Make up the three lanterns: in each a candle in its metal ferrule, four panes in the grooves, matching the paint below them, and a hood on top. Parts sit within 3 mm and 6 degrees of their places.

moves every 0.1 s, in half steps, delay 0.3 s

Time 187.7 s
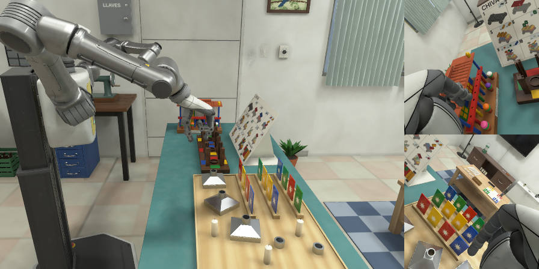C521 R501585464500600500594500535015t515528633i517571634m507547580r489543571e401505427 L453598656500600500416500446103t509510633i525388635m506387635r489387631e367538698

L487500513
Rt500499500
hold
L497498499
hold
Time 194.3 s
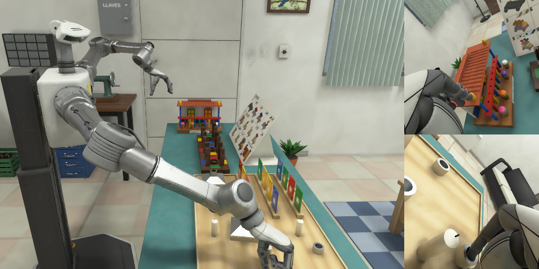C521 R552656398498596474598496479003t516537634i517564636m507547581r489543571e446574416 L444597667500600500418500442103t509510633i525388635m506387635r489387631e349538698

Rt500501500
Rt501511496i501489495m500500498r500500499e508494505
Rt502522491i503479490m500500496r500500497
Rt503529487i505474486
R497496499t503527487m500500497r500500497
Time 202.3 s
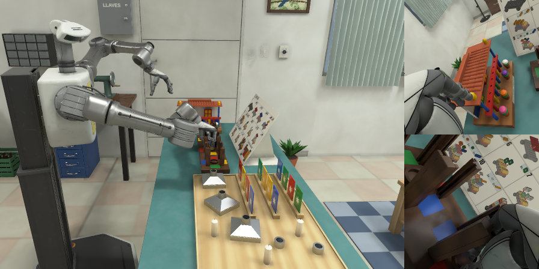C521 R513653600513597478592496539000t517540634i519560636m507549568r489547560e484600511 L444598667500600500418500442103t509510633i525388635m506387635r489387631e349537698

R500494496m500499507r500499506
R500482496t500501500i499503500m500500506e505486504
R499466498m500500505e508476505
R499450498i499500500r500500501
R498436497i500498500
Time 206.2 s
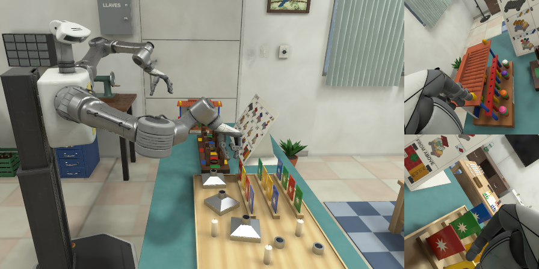C521 R535628516512597477594496535004t516536634i517566635m507547580r489543571e470576438 L444597667500600500418500442103t509510633i525388635m506387635r489387631e349538698

R528500390500502500500
R528500390
R528500390499502498500
R527500391499504498500
R527502391
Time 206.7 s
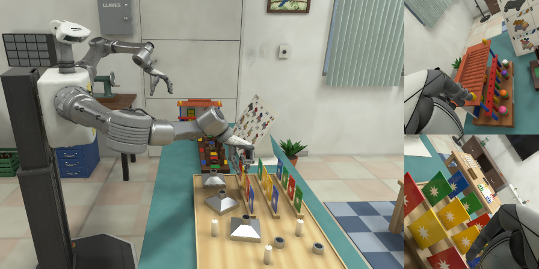C521 R542628487511597477594497534004t516536634i517566635m507547580r489543571e456567424 L444597667500600500418500442103t509510633i525388635m506387635r489387631e349538698

R527500391
R527500391500502500500
R527502391
R526510394
R526518394499502498500
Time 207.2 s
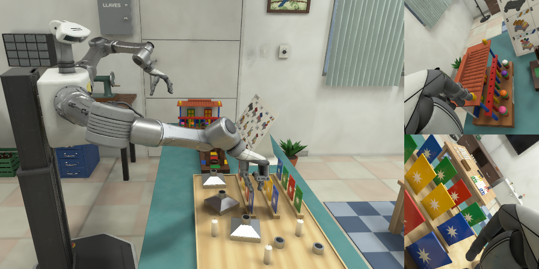C521 R549629459511597477595497532004t516536634i517566635m507547580r489543571e447560417 L444597667500600500418500442103t509510633i525388635m506387635r489387631e349538698

R522540406e509512504
R517558426
R512560455
R503554479
R499528494
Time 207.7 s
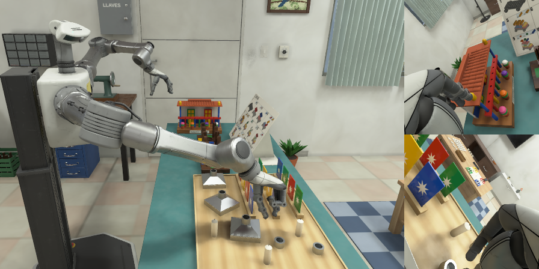C521 R556636432511597477595497531004t516536634i517566635m507547580r489543571e444559416 L444597667500600500418500442103t509510633i525388635m506387635r489387631e349538698

R496508500
hold
hold
hold
hold
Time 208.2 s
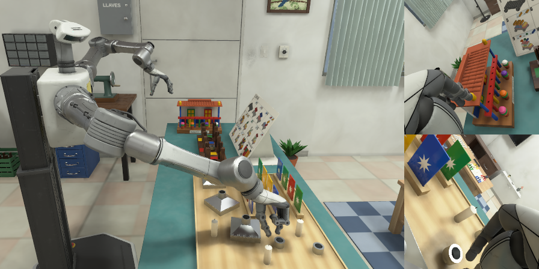C521 R557645427511597477595497531004t516536634i517566635m507547580r489543571e447565417 L444597667500600500418500442103t509510633i525388635m506387635r489387631e349538698

hold
R498496504
hold
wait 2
R508514505
R517530508
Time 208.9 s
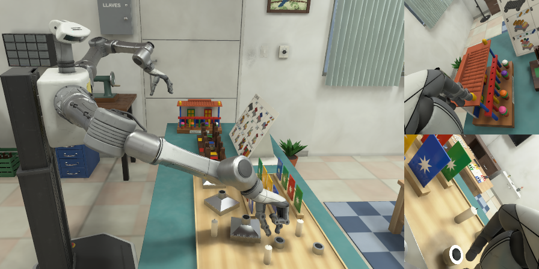C521 R557645428511597476595497531004t516536634i517566635m507547580r489543571e447565417 L444597667500600500418500442103t509510633i525388635m506387635r489387631e349538698

R515542509
R508540505
R498532501
R496520500t500501500i500499500
R498508501t500504500i500496500 L496498500
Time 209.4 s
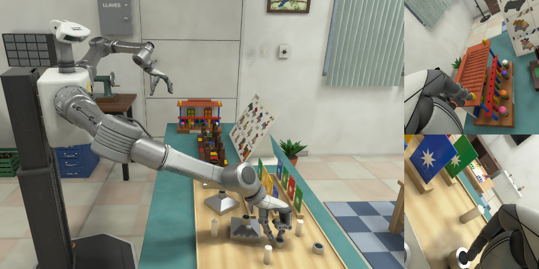C521 R560652429511597477595497531004t516536634i517566635m507547580r489543571e450569418 L444597667500600500418500442103t509510633i525388635m506387635r489387631e349538698

hold
R501498502t501504500i501496500
Rt501504500i501496500
R498498501i501496500
R498498501t501504500i500498500
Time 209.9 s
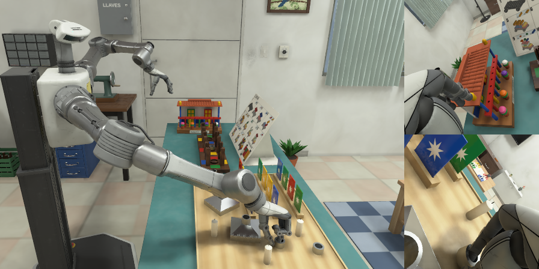C521 R560656429511597476595497531000t517539634i517562635m507547580r489543571e451573419 L444597667500600500418500442103t509510633i525388635m506387635r489387631e349538698

Rt501506498i501493497m500500499r500500499
Rt501514495i502486494m500500496r500500497
R498494501t502520491i504480491
R498472501t502519492m500500496r500500497
R497444502t502519492m500500497r500500497
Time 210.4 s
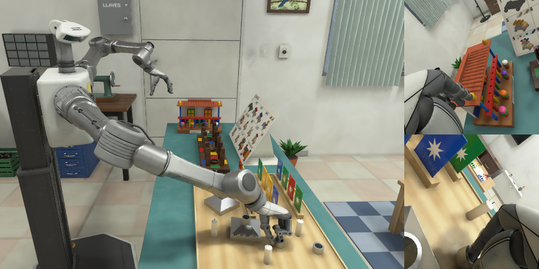C521 R561656429511597476595496531000t517542634i518559635m507547580r489543571e451573419 L444597667500600500418500442103t509510633i525388635m506387635r489387631e349538698

R494416509t502520492i504479491m500500497r500500497
R489400521t502520492m500500497r500500497
R483402544t502521491i504478490m500500497r500501497
R474416568t502523490i505477489m500500497r500501497
R469438586t502525488i505474487m500500497
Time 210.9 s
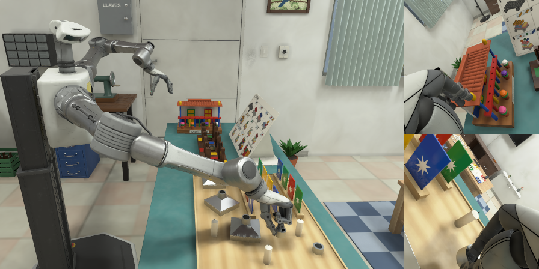C521 R561644430512596476595496531000t517543634i518558635m507547574r489543565e449568418 L444597667500600500418500442103t509510633i525388635m506387635r489387631e349538698

R466454597500498500500t502525488m500500497r500501498
R461472604t502525488m500501497
R461484607501498502500t502525489r500501499
R461492607501496502500t502525489r500502499e524508516
R461494607t502525489
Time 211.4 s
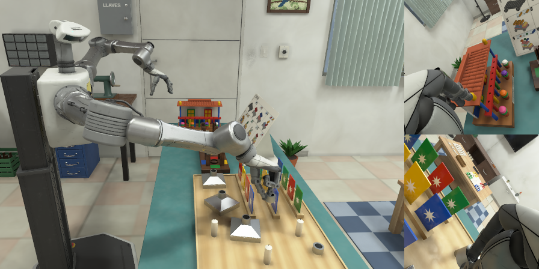C521 R554627450512596476595496531000t517544633i518558635m507548569r489545561e446559417 L444597667500600500418500442103t509510633i525388635m506387635r489387631e349538698

R461496607t502525489
R461498607501498502500t502525489
R461498607t502525489
R461496607500496500500t502525489
R461496607t502525489e549530540
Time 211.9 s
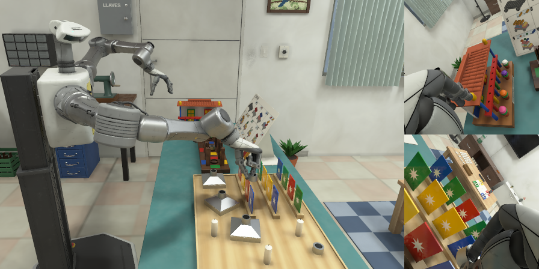C521 R544625478512596476594496533000t517543633i518558635m507549568r489547560e450561420 L444597667500600500418500442103t509510633i525388635m506387635r489387631e349538698

R461496607t502525489e552530550
R461496607501498502500t502525489e557532557
R461498607501496502500t502525489e555534562
R462496606t502525489e555534569
R461498607500498500500t502525489e555534577
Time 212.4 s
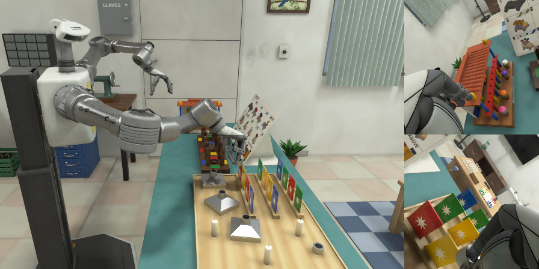C521 R535625506512596477594496535000t517543633i518558635m507549568r489547560e462568429 L444598667500600500418500442103t509510633i525388635m506387635r489387631e349537698

R461498607500498500500t502525489e552530580
R461496604500496500500t502525489e550524587
R461496604t502525489e545522592
R461496607t502525489
R461500607500498500500t502525489
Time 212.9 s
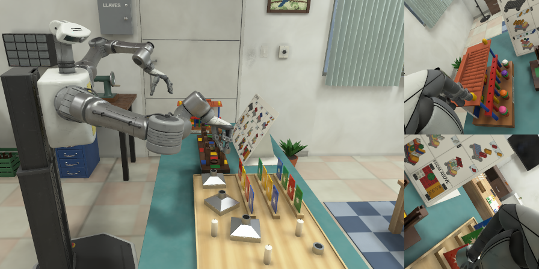C521 R526625535513597477593497537000t517543633i518558635m507549568r489547560e476577447 L444598667500600500418500442103t509510633i525388635m506387635r489387631e349538698

R463508599t502525489
R472540569t502525489
R484572538t502525489e501548539
R494576513t502525489e495542515
R497560499t502525489
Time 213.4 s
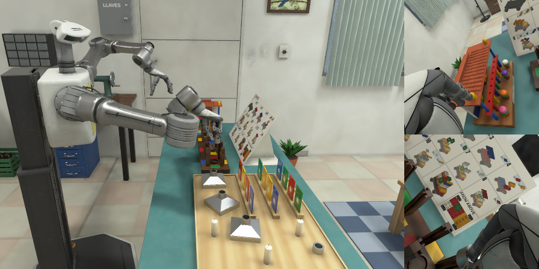C521 R517626562513596477592497539000t517543633i518558635m507549568r489547560e486583472 L444598667500600500418500442103t509510633i525388635m506387635r489387631e349538698

R498532497t501525489
R498510497t501525489
Rt501525489
Rt501525489
Rt501525489
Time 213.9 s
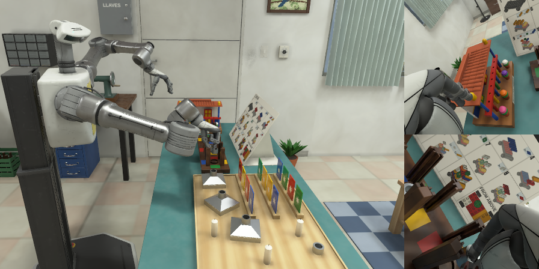C521 R516641565513597477592497539000t517543633i518558635m507549568r489547560e486592477 L444597667500600500418500442103t509510633i525388635m506387635r489387631e349538698

Rt501525489
R500498496t501525489
R501498494t501525489
Rt501525489
Rt501525489
Rt501525489
Rt501525489
R498504497t501525489
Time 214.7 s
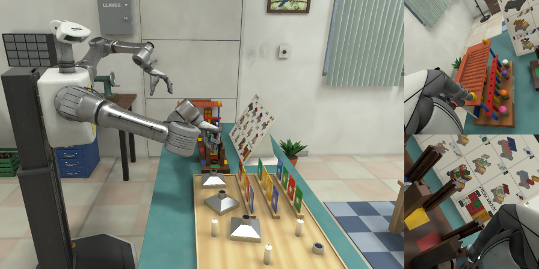C521 R516641565513597477592497539000t517543633i518558635m507549568r489547560e486592476 L444597667500600500418500442103t509510633i525388635m506387635r489387631e349538698

R498520497t501525489
R498536497t501525489
R499542498t501525489
R499536498t501525489
R499528498t501525489
R496520498t501525489
R499514498t501525489
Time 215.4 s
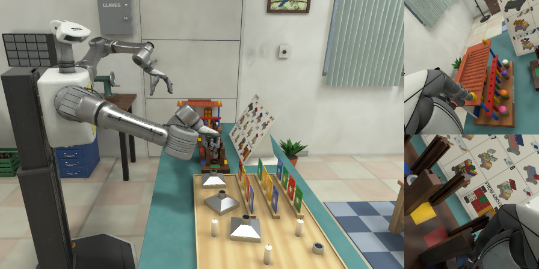C521 R516647565513597477592497539000t517543633i518558635m507549568r489547560e485596476 L444597667500600500418500442103t509510633i525388635m506387635r489387631e349538698

R499510498t501525489
Rt501525489
Rt501525489
Rt501525489
Rt501525489
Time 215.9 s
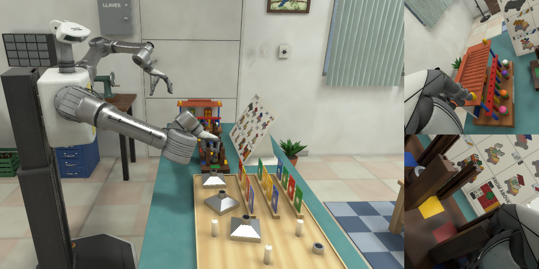C521 R516652565513597478592497539000t517543633i518558635m507549568r489547560e484599476 L444597667500600500418500442103t509510633i525388635m506387635r489387631e349538698

Rt500516494i503484493
Rt500503499i500497499
Rt500499500i500501500
hold
Ri500501500
Rt500500499
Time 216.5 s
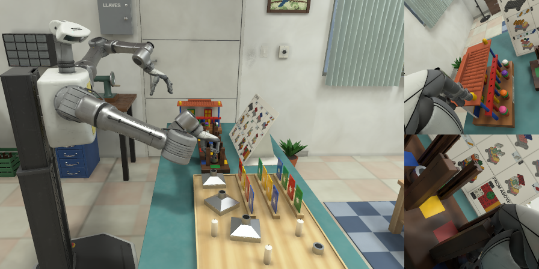C521 R516653565513597478592496539000t517542634i518559635m507549568r489547560e483600476 L444597667500600500418500442103t509510633i525388635m506387635r489387631e349538698

Rt500498500i500503500
Rt500497499
Ri499504500
Rt500498500
R501496497
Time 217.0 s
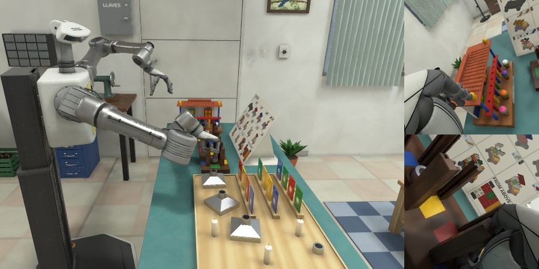C521 R516653565513597478592496539000t517540634i518561635m507549568r489547560e483600476 L444597667500600500418500442103t509510633i525388635m506387635r489387631e349538698

R501486497i500502500e505486504
R499470498i500501500
R499454498t500501500i500499500
R497438499i500499500m500499503r500499503
R496428498i500500501m500499505r500497506
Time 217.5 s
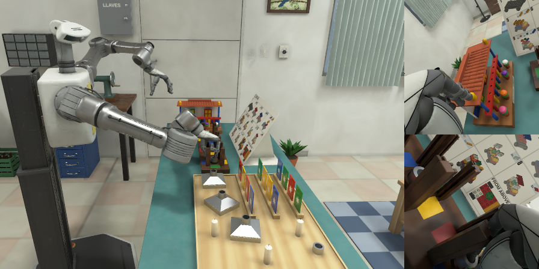C521 R516651565513597477592497539003t516537633i517564635m507549568r489547560e484598476 L444597667500600500418500442103t509510633i525388635m506387635r489387631e349538698

R498426497t500499501m500499508r500497507e510460501
R501442497i500501500m499499507r500498507e508464502
R500460500m499501504e507474503
R499482498m500500502r500500503
Rm500500502
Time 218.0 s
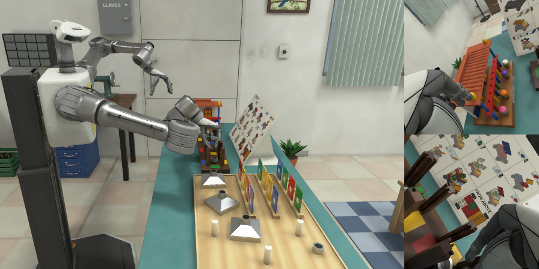C521 R516635565513597478592496539002t516537634i517564636m507547574r489544567e486590476 L444597667500600500418500442103t509510633i525388635m506387635r489387631e349538698

Rm500500502r500500501
R498498497m500500502
R498492497m500500502
R499480498
R499474498
R499482498
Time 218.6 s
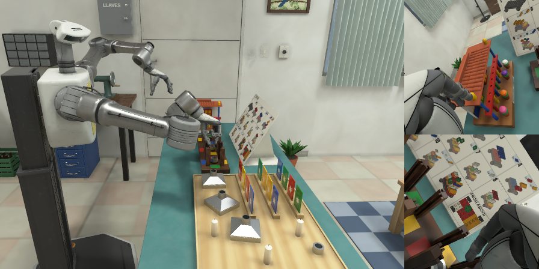C521 R516631565513597477592497539003t516536634i517565635m507547579r489543571e487587476 L444597667500600500418500442103t509510633i525388635m506387635r489387631e349538698

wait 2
R499498498
Rt499497500i500505501m500500502
Rt497485502i499519503m499500516
Rt495468502i502531503m498518541
Rt494462499i505535499m497552549
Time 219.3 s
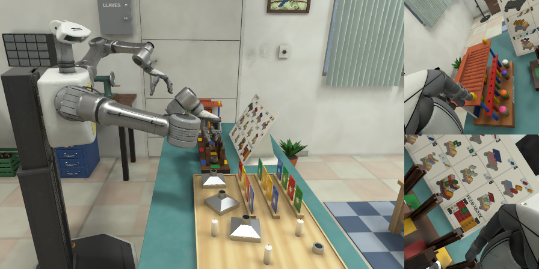C521 R516628565513597477592497539003t516536634i517565635m507547580r489543571e487585476 L444597667500600500418500442103t509510633i525388635m506387635r489387631e349538698

Rt495469496i506528496m499558535
Ri507516496m502542512
Ri504507498m503521500
Rm502509499
hold
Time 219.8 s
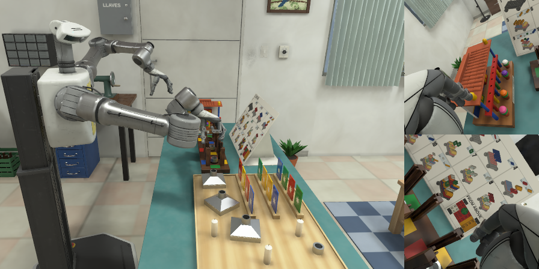C521 R516628565513597477592497539086t510497635i521605637m504592635r489543571e487585476 L444597667500600500418500442103t509510633i525388635m506387635r489387631e349538698

R499492491t501505501i500494501m500496500
R502474480t501509501i500491501m500491500
R507466458502502499500t502511500i500489500m500489500
R513476426503506498500t502510500i500490500m500489500
R520496400506510499500t502510500i500490500m500489500e472488409
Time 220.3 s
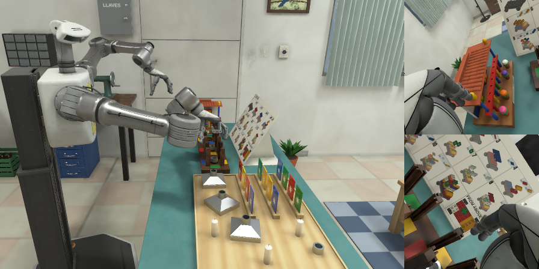C521 R516627564513597477592497539104t509491633i525611635m507611635r489543571e487585476 L444597667500600500418500442103t509510633i525388635m506387635r489387631e349538698

R522506392506510499500t502510500i500490500m500489500e463488398
R522508392506512499500t502511500i500489500m500489500e457486402
R520510393505512497500t502511500i500489500m500490500
R522510395507512496500t502511500i500489500m500490500
R522508395507512496500t502510500i500490500m500489500
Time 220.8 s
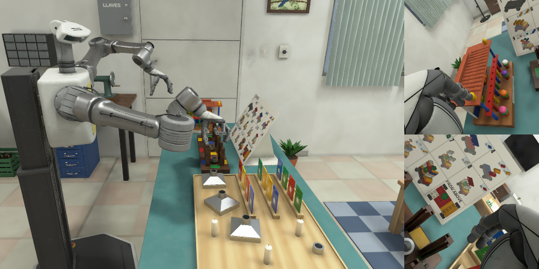C521 R520624545513597480594494533068t512508634i525593636m507593635r489543571e481580457 L444597667500600500418500442103t509510633i525388635m506387635r489387631e348538698

R522508392507514496500t501509500i500495500m500490500
R522510392508514497500t500502500i500495500m500495500
R520510393507514496500t500502500i500496500m500497500e444466436
R519510394507514496500t500502500
R520510393507514496500t500505499i500498499m500497499
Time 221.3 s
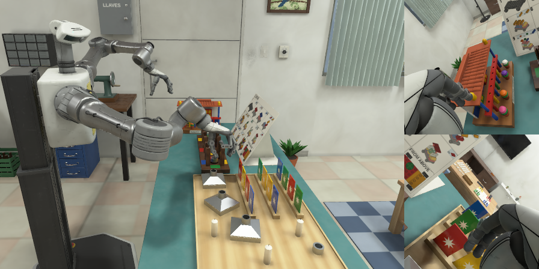C521 R525626518514598484597489522036t514524634i525577636m507576635r489543571e467576434 L444597667500600500418500442103t509510633i525388635m506387635r489387631e349538698

R522508395507514496500t500499500i501500500m500499500
R522508395506514494500t500499500
R519508394506514494500t500508498i500495499m500496499r500500499
R519510394506514494500t502519496i498490498m500491497r500500497
R520508393506514494500t500499501i500501500m500502500r500500501
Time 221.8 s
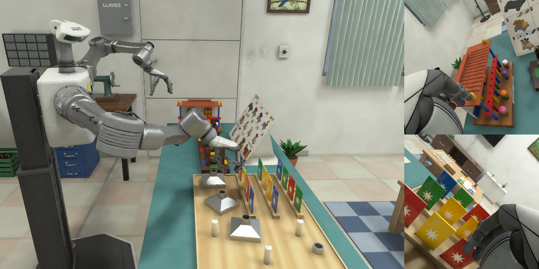C521 R531629490516598489598485509028t515528633i525573635m507572635r489543571e450567419 L444597667500600500418500442103t509510633i525388635m506387635r489387631e349538698

R522508395506512494500t499493502
R520508396506512494500m500506502r500500502
R520510396506512494500
R520510396504512495500
R520508396504512495500
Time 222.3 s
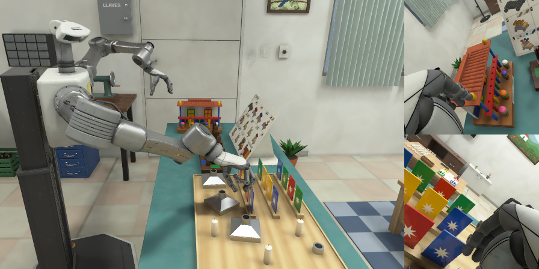C521 R537632462519598492598480497023t516532634i526571635m507571634r489543571e438557412 L444597667500600500418500442103t509510633i525388635m506387635r489387631e349538698

R519508394503512493500
R520508396503510493500
R519510398504510495500
R517508407502508496500
R511504427
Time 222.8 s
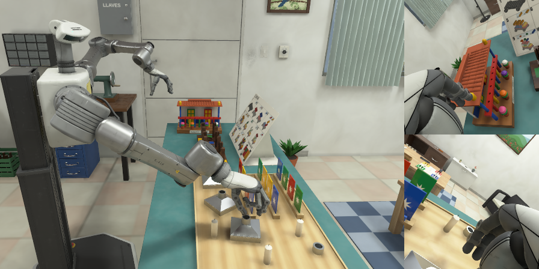C521 R542635435523597494596476485028t515529634i526573635m507573635r489543572e432553410 L444597667500600500418500442103t509510633i525388635m506387635r489387631e349538698

R506502454
R503498479
hold
hold
hold
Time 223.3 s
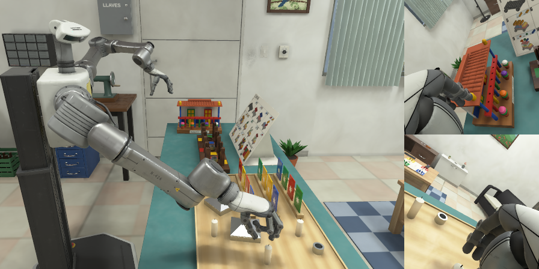C521 R547637413525597495595475480028t515529634i526573635m507573635r489543572e432555410 L444597667500600500418500442103t509510633i525388635m506387635r489387631e349538698

hold
hold
R495498503
R493496504
R495496503
hold
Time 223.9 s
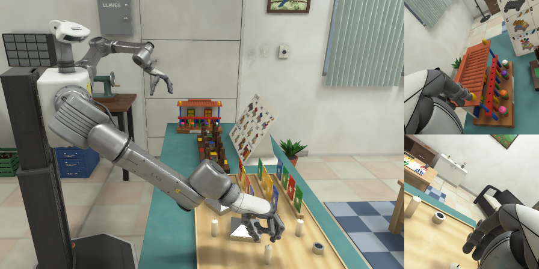C521 R547637413525597495595474480028t515529634i526573635m507573635r489543572e432555410 L444597667500600500418500442103t509510633i525388635m506387635r489387631e349538698

hold
R498500501
R512518500e514522503
R522536498e525542506
R520544502e525546506
R507540500t500502500i500499500m500498500
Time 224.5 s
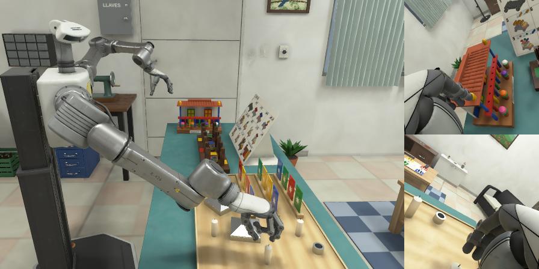C521 R547637413525597495595474480028t515529634i526573635m507573635r489543572e432555410 L444597667500600500418500442103t509510633i525388635m506387635r489387631e349538698

R500524500t501505500i500496500m500495500
R496510500m500495500
Rt501504500i500496500m500495500
R497500502t500503500i500496500m500495500
R498502501t500503500i500496500m500495500
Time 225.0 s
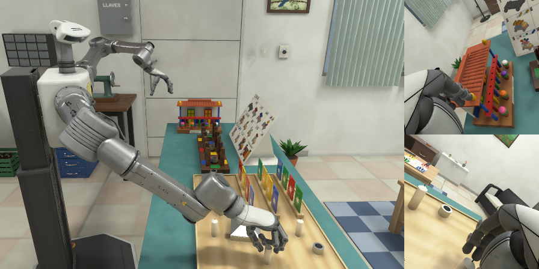C521 R551647413525597495595475480024t515531634i526571635m507571635r489543572e436564410 L444597667500600500418500442103t509510633i525388635m506387635r489387631e349538698

Rt500499500i500496500m500499500
Rt499500500i499500500m500499499
R497502502t501508498i499497499m500495498r500500498
Rt502517495i499494498m500492497r500500497
Rt502518494i499492497m499491496r500500497
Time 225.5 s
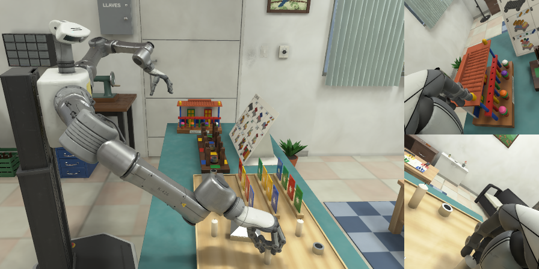C521 R551648413525597495595474480015t516534634i526566635m507565636r489543572e436565410 L444597667500600500418500442103t509510633i525388635m506387635r489387631e349538698

Rt502519494i498491497m499491496r500500497
Rt501518494r500500497
Rt501519493i498491497m500491496r500500497
Rt501519493r500500497
R498494501t501514495i499493497m500493497r500501497
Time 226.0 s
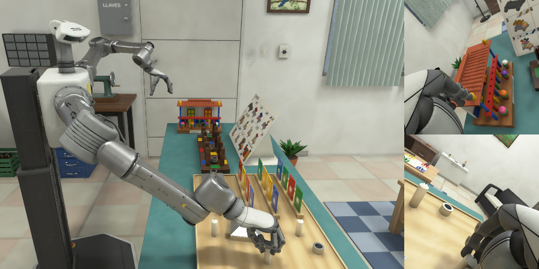C521 R550648413525597495595474480012t516536634i526565635m506564635r489543568e436565410 L444597667500600500418500442103t509510633i525388635m506387635r489387631e349538698

R498474501t500512496i499493498r500501497
R497448502t500512496r500501497
R494418513t500513496i499494498r500501498
R490404530t500513496m500494498
R486408556t500514496i499493498r500502499
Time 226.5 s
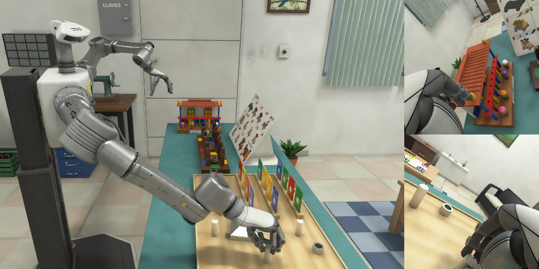C521 R550647413525597495595475480012t516536634i526565635m506564635r489544563e436564410 L444597667500600500418500442103t509510633i525388635m506387635r489387631e349538698

R482424577500498500500t500514496m500493497
R478446594t500515495
R478462601500496500500t500517494i498492497m500492496
R477476606501496502500t501519493i498491497m499491496
R476484609501496502500t501519493
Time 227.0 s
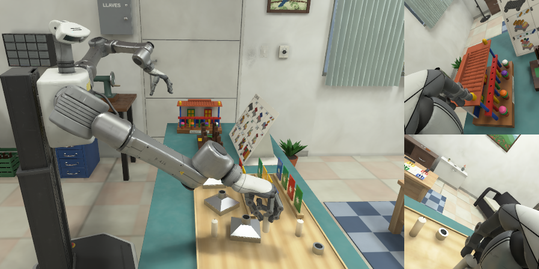C521 R549626424525597495595474480012t516536634i526565635m507564635r489547560e432549411 L444597667500600500418500442103t509510633i525388635m506387635r489387631e349538698

R474490610501496502500t501519493
R477492611t500518494
R476494609501496502500t500518494
R476494609t500518494
R476496609501494502500t500518494e549540521
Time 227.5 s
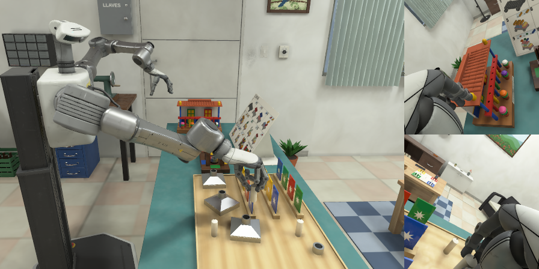C521 R543620451525597496595475483011t516537634i526565635m506564635r489547560e434550412 L444597667500600500418500442103t509510633i525388635m506387635r489387631e349538698

R477494611t500518494
R476494609500496500500t500518493
R476494609501496502500t500518493
R476494609501494502500t500518494
R476494609t499518494e571546557
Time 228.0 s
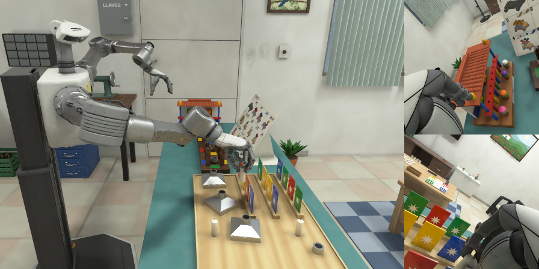C521 R538619480524597497596475486011t516537634i526565635m506563635r489547560e445560416 L444597667500600500418500442103t509510633i525388635m506387635r489387631e349538698

R476494609500496500500t499518494e569544565
R476494609500496500500t499518494e567544574
R476496609501494502500t499518494e565542577 Le503502501
R476494609t499518494e563536586
R475496607501496502500t499518494e559534591
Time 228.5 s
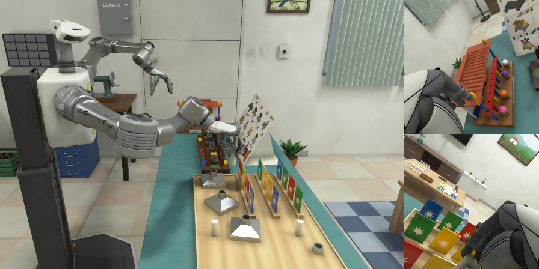C521 R533618509524597498597476490011t516537634i526565635m506563635r489547560e462572429 L444597667500600500418500442103t509510633i525388635m506387635r489387631e349538698

R476490609501496502500t499518493e554524594
R477496606501494502500t499518493e548524600
R477496606t499518493e543522603
R477494606500496500500t499518494i498490497e538516606
R476492609500496500500t498518494e532512608
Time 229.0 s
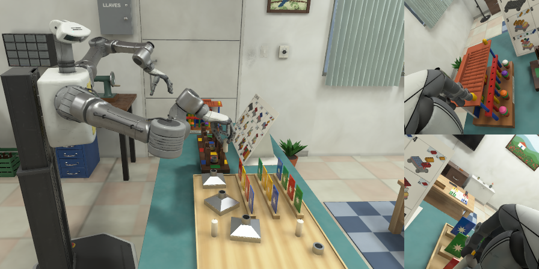C521 R527617538523597500597477493011t516537634i526565635m506563635r489547560e478581451 L444597667500600500418500442103t509510633i525388635m506387635r489387631e349537698

R476492609502496499500t498518494e524510607
R477494606502496499500t498519493m501492497e518506604
R476494605501496502500t498519493e512504606
R477494606501496502500t498519493e506502607
R477498606t498519493e499500609
